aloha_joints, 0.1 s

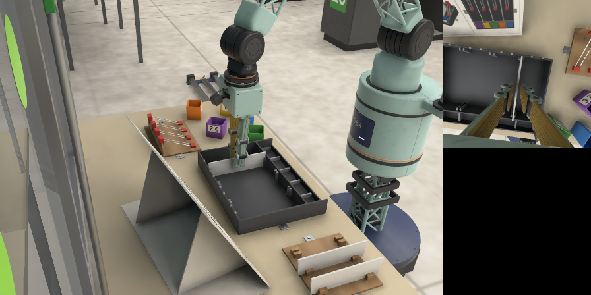R joints -16 39 109 0 32 16, 735 197 59, 0 0 -100, 0 -100 0, 20. Torso joints 122. Camera 1158 1164 754, -30 -79 -53, -94 35 1
[-0.273, 0.673, 1.901, -0.001, 0.565, 0.274, 0.11, 0.122]

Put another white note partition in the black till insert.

[-0.284, 0.638, 1.886, -0.002, 0.616, 0.286, 0.18, 0.123]
